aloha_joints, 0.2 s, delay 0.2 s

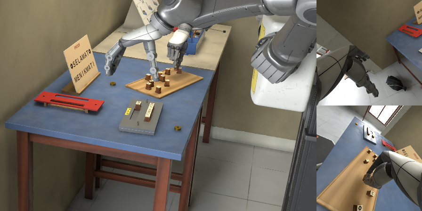R joints 54 101 -92 97 -27 46 77, 457 -478 74, 1 0 -100, 33 94 0, 4, tips 16 36 134, 17 63 135, 7 48 71, -11 45 62. L joints 33 133 -27 144 93 -40 54, 445 399 333, 0 0 -100, -100 0 0, 104, tips 9 10 133, 25 -112 135, 6 -113 135, -11 -113 131. Torso joints 682. Base. Camera 152 1683 815, 15 -90 -40, -97 -21 9
[0.581, 2.325, -0.474, 2.511, 1.620, -0.701, 0.936, 1.00, 0.009, 0.010, 0.133, 0.025, -0.112, 0.135, 0.006, -0.113, 0.135, -0.011, -0.113, 0.131, 0.939, 1.764, -1.611, 1.695, -0.480, 0.800, 1.340, 0.04, 0.016, 0.036, 0.134, 0.017, 0.063, 0.135, 0.007, 0.048, 0.071, -0.011, 0.045, 0.062, 0.682, 0.000, 0.000, 0.000]

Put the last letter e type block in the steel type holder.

[0.582, 2.325, -0.476, 2.511, 1.621, -0.700, 0.936, 1.00, 0.009, 0.010, 0.133, 0.025, -0.112, 0.135, 0.006, -0.113, 0.135, -0.011, -0.113, 0.131, 1.078, 1.564, -1.552, 1.721, -0.729, 0.997, 1.328, 0.00, 0.018, 0.053, 0.128, 0.020, 0.048, 0.129, 0.007, 0.049, 0.067, -0.011, 0.046, 0.060, 0.682, 0.000, 0.000, 0.000]
